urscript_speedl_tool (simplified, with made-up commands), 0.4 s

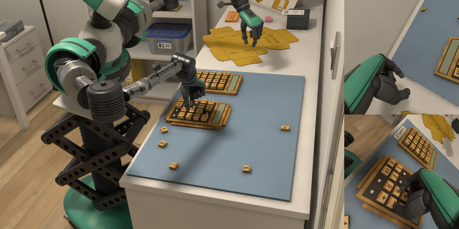R -6 773 1238, -4 99 -16, 31 16 94, 19, tips 15 25 124, 14 74 126, 7 43 74, -10 40 66, -21 39 60. L 268 699 1586, -1 100 1, -60 -1 80, 15, tips 15 -26 124, 15 -68 126, 6 -43 74, -10 -41 65, -21 -39 60. Base. Camera 844, -5 55 84, 100 9 0

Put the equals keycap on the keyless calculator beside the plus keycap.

right: speedl(in_tool([-0.007, -0.003, -0.009, -0.01, 0.01, 0.05]), a=5)
right: rq_move(209)
right: set_thumb([0.000, -0.003, 0.001])
right: set_index([0.000, -0.009, -0.003])
right: set_middle([0.000, 0.000, 0.000])
right: set_ring([0.000, 0.000, 0.000])
right: set_little([0.000, 0.000, 0.000])
left: speedl(in_tool([0.000, 0.000, 0.000, 0.00, 0.00, 0.00]), a=5)
left: rq_move(216)
left: set_thumb([0.000, 0.000, 0.000])
left: set_index([0.000, 0.000, 0.000])
left: set_middle([0.000, 0.000, 0.000])
left: set_ring([0.000, 0.000, 0.000])
left: set_little([0.000, 0.000, 0.000])
set_base([0.000, 0.000, 0.000])
